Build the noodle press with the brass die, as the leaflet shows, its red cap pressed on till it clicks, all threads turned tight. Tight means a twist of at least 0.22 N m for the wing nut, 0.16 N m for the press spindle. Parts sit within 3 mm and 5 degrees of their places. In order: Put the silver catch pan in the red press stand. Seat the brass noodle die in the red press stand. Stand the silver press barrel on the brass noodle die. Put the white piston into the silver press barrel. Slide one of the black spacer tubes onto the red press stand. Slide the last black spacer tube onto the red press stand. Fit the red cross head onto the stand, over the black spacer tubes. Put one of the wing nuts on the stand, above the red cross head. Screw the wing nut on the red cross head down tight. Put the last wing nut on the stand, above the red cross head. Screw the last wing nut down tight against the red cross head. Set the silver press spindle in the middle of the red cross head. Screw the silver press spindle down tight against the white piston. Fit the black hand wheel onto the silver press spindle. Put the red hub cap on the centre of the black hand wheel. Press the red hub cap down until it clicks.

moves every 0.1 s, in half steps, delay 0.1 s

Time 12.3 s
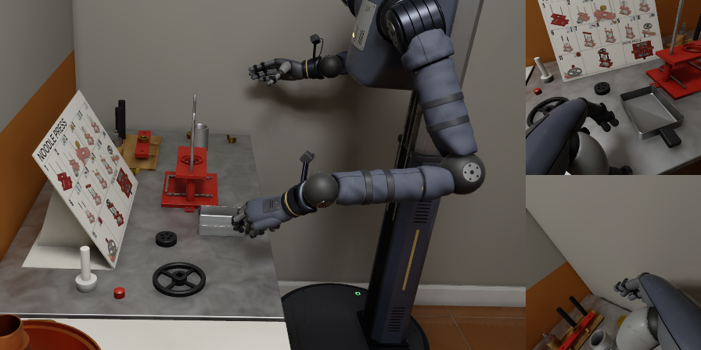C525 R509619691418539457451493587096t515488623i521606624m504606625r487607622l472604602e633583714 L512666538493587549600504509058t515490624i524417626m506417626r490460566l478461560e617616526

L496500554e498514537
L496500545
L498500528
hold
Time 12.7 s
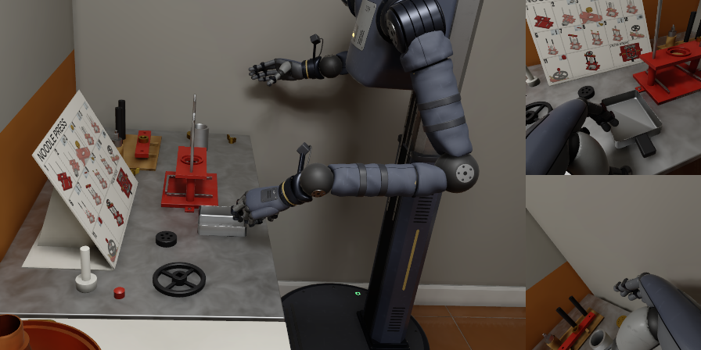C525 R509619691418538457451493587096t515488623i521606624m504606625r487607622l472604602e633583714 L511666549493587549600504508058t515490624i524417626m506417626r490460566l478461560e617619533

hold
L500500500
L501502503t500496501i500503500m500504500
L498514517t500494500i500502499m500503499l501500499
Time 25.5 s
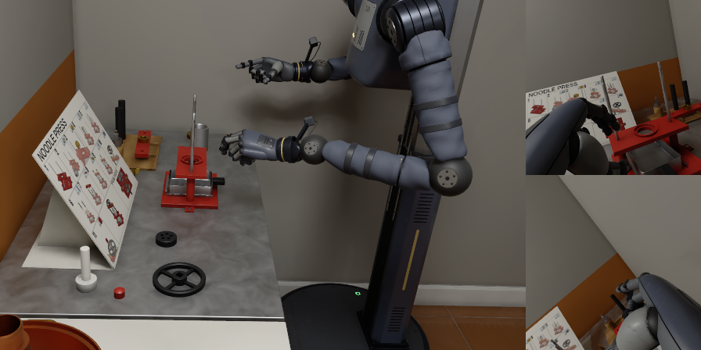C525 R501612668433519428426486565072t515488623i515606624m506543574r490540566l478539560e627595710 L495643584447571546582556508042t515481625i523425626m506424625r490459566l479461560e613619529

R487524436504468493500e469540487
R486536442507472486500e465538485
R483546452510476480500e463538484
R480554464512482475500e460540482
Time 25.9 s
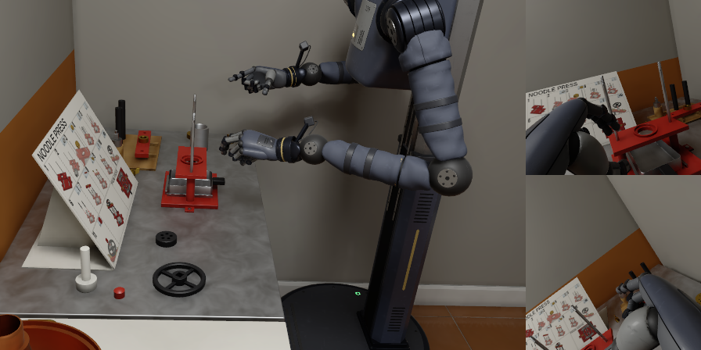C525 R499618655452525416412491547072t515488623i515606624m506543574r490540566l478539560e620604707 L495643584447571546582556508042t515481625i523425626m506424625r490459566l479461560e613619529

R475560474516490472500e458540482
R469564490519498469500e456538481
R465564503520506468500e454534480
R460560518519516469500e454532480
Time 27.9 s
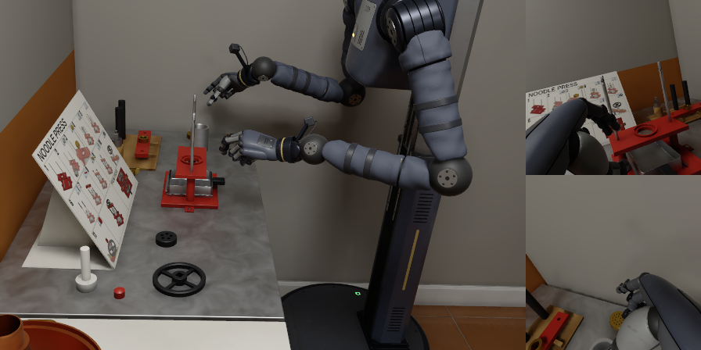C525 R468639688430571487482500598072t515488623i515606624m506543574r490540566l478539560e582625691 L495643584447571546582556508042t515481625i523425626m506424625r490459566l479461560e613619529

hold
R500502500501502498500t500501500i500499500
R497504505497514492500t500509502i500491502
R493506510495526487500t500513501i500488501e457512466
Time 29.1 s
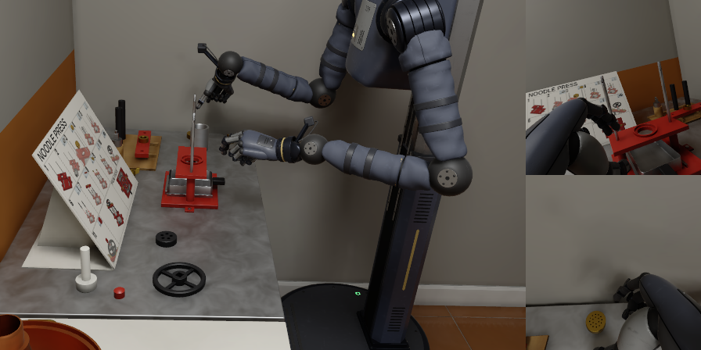C525 R464648695454588511535507594044t515506625i515586625m506543574r490540566l479539560e554625681 L495643584447571546582556508042t515481625i523425626m506424625r490459566l479461560e613619529

R489536513494534481500t500498500i500503500m500501500
R489540513494532481500m500500501
R489544514495532482500
R488546516495532482500
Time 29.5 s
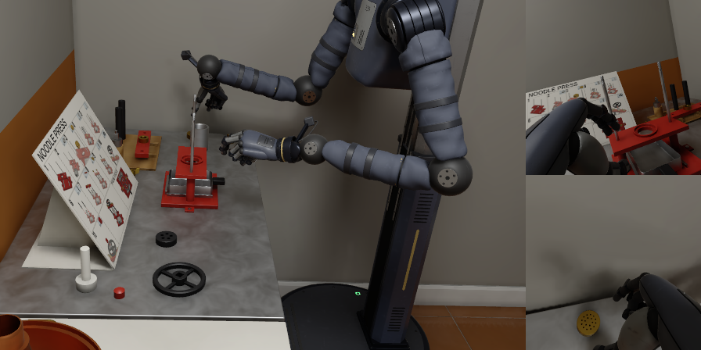C525 R463657698469594516557504582047t515505625i515589625m506544575r490540566l479539560e542622674 L495643584447571546582556508042t515481625i523425626m506424625r490459566l479461560e613619529

R488548516494532484500
R489546514494530484500
R494528508496518489500
R499508502
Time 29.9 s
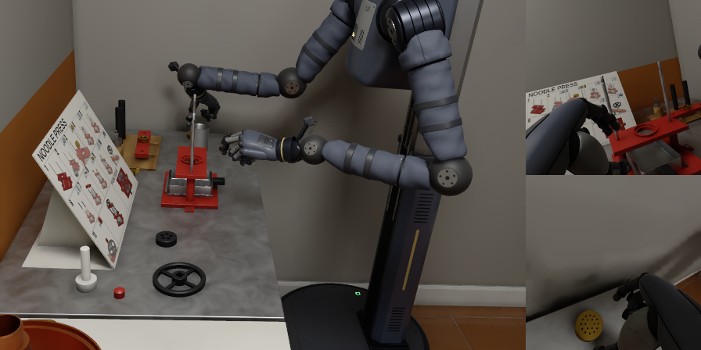C525 R461665701483597518572500569047t515504625i515589625m506544575r490540566l479539560e532617672 L495643584447571546582556508042t515481625i523425626m506424625r490459566l479461560e613619529

hold
hold
R495520506t500503500i500496500
R488538510t500505500i500494500m500500499r500500499l500500499
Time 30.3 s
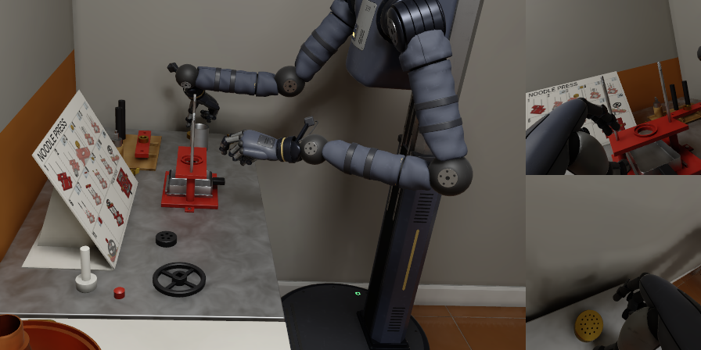C525 R461666701483597518572500569047t515504625i515589625m506544575r490540566l479539560e530616671 L495643584447571546582556508042t515481625i523425626m506424625r490459566l479461560e613619529

R488544512t500518499i501482499m500500497r500500497l500501498
R488538512t500503500i500496500m500500499r501500500l500501500
R490532511t500497500i500505500m500500501l500500501
R492526507
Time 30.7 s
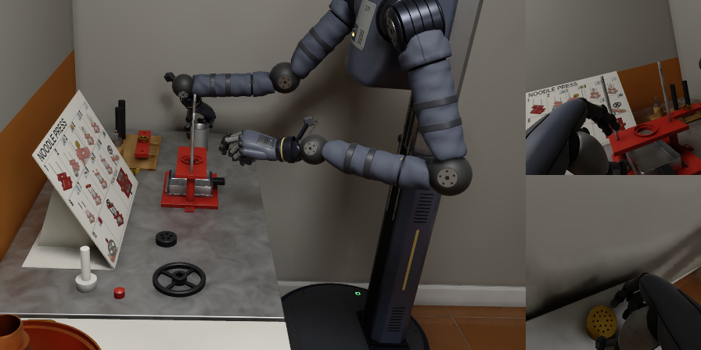C525 R458675704483597518572500569035t515512625i515580625m506544574r490540566l478539559e526613672 L495643584447571546582556508042t515481625i523425626m506424625r490459566l479461560e613619529

R496514503
hold
R500500500
hold
Rt500504500i500495500
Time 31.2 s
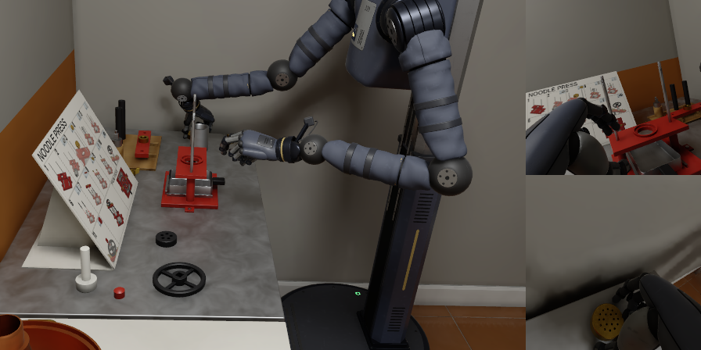C525 R458677704483597518572500569041t515509625i515585625m506544574r491540566l478539560e525612672 L495643584447571546582556508042t515481625i523425626m506424625r490459566l479461560e613619529

Rt500505500
Ri500495500
Rt500504500i500495500
Ri500495500
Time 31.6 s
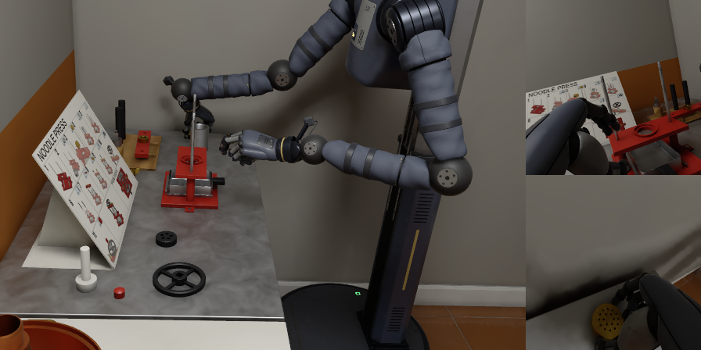C525 R458677704483597518572500569033t515513625i515579625m506544574r491540566l478539560e525612672 L495643584447571546582556508042t515481625i523425626m506424625r490459566l479461560e613619529

Rt500503500i500495500
Rt500504500i500496500
Ri500496500
Rt501513498i501488498m500500497r499500498l501500498
Rt501521495i502480495r500500497
R500496500t501523495i502478494m500500497r500500497l501500497
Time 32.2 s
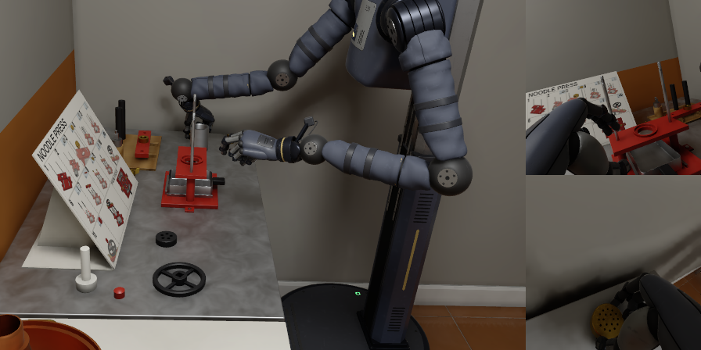C525 R458677704483597518572500569028t515516625i515575625m506544573r490540565l479539559e525612672 L495643584447571546582556508042t515481625i523425626m506424625r490459566l479461560e613619529

R504476500t502524495i503476494m500500497r500500497
R515456501m500500497r500500497l501500497
R547454499500498500500t502524495i503477494m500500497r500500497
R579464498500496500500m500500497r500500497l500500498e590552515
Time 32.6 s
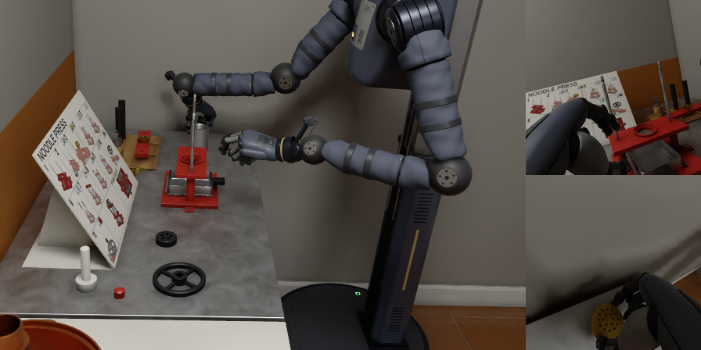C525 R460672704483597518572500569027t515517624i516574625m506544569r490540561l479539555e527614672 L495643584447571546582556508042t515481625i523425626m506424625r490459566l479461560e613619529

R600470496500494500500m500500497r500500497l500500498e607554519
R601470489500490500500
R593472465500482500500m500500497r499501498l500501498
R577472442500472500500
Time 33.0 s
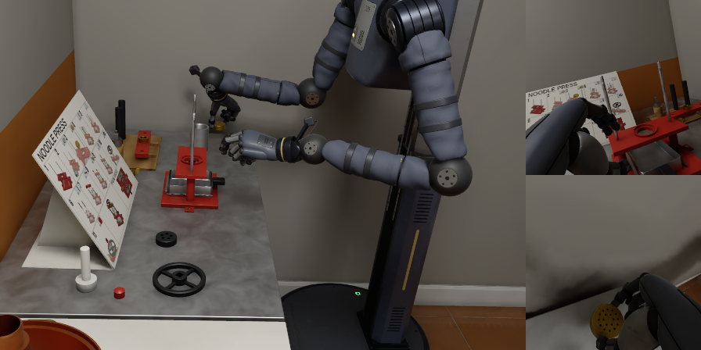C525 R480665702482597516568500574027t515517624i515574625m506544565r491540558l479539553e549624675 L495643584447571546582556508042t515481625i523425626m506424625r490459566l479461560e613619529

R557474425500466500500
R539478421500464500500m500501499r500501499l500501499e562508479
R524482418500462500500e545504480
R514484420500462500500e532502489
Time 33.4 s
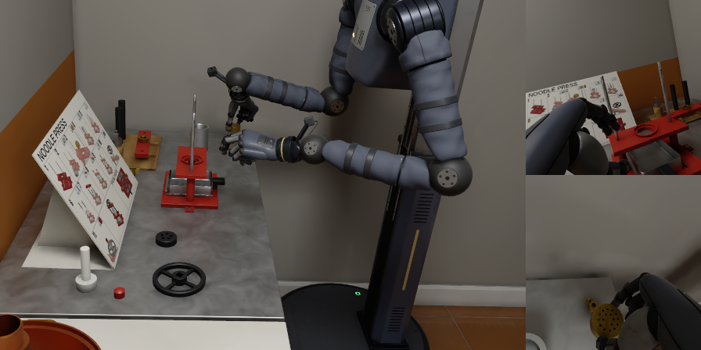C525 R492660686478597511547501588028t515517624i515574625m506544563r490541557l478541551e566628673 L495643584447571546582556508042t515481625i523425626m506424625r490459566l479461560e613619529

R510484420500462500500r500502499l500501500e523502494
R507486421500462500500e518502495
R507486421500462500500e513502495
R508486424500462500500e511500496
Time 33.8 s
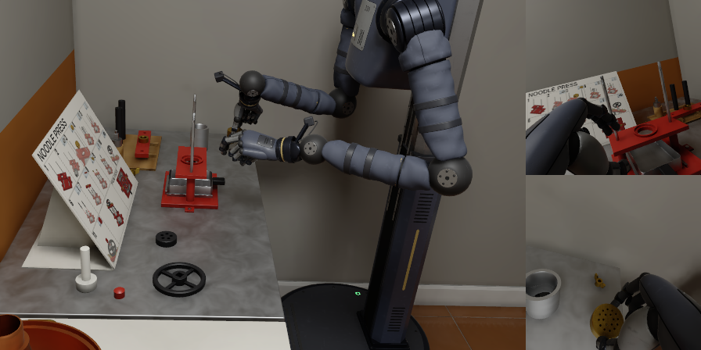C525 R493657669476597505520500598028t515517624i515574625m506545563r490543556l478542551e572629671 L495643584447571546582556508042t515481625i523425626m506424625r490459566l479461560e613619529

R506484423500462500500e508500497
R506484423500462500500e504500495
R506484423500462500500e503500495
R507486421500462500500e499500493
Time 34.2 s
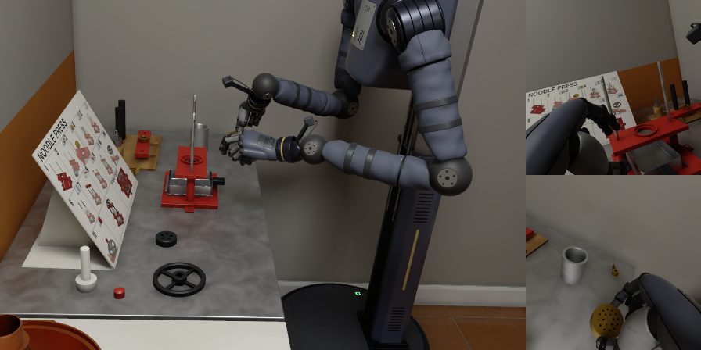C525 R495654652476597498492500600028t515517624i515574625m506545563r490543556l478542551e574629670 L495643584447571546582556508042t515481625i523425626m506424625r490459566l479461560e613619529

R507486421497462501500e496500494
R506484420497462501500e493500492
R504484419500462500500e488500488 L500500500
R500484418500462500500e482500482
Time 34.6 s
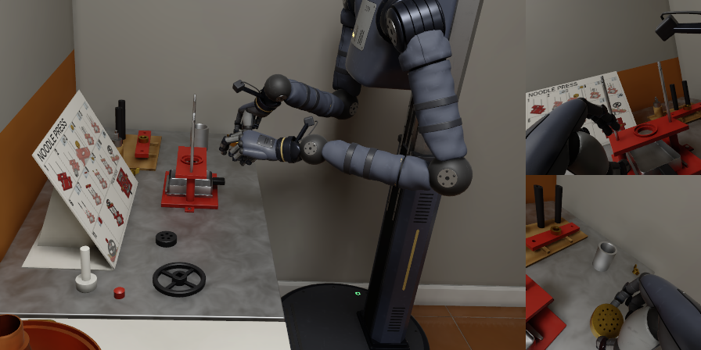C525 R496651634477597491464500593028t515517624i515574625m506545563r490543556l478542551e573629668 L495643584447571546582556508042t515481625i523425626m506424625r490459566l479461560e613619529

R490484415500462500500e475498479
R479484416498462499500e464496473
R456484421498466499500e437492478
R436488431500472500500e417486484
